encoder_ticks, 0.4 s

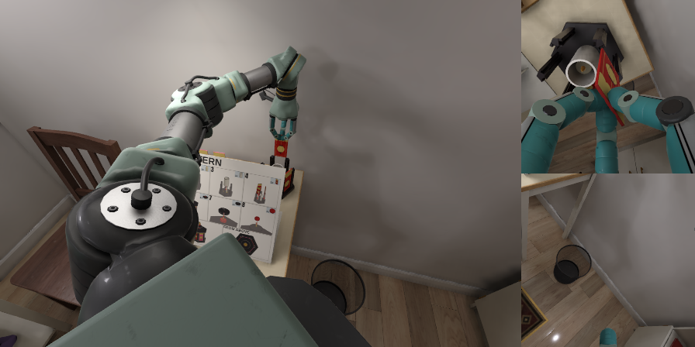R joints 16 61 17 128 -97 96 -142, 380 -261 417, 34 78 -52, 92 -39 2, 142, tips 0 -82 147, 71 41 147, -71 41 147. L joints 66 58 -59 65 -146 117 4, 523 530 208, -1 2 -100, 77 64 0, 0, tips 0 8 146, 5 -4 146, -5 -5 144. Torso joints 479. Base. Head 52 47. Camera 74 63 715, 41 54 -73, 79 -61 0
2235,2743,2243,3504,944,3143,432,142,0,-82,147,71,41,147,-71,41,147,2801,2709,1382,2793,389,3377,2089,0,0,8,146,5,-4,146,-5,-5,144,479,0,0,2048,2643,2583

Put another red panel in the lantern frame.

2236,2743,2243,3504,944,3143,432,142,0,-82,147,71,41,147,-71,41,147,2752,2694,1400,2771,400,3320,2109,40,0,-22,124,-27,16,112,27,15,113,479,0,0,2048,2643,2583
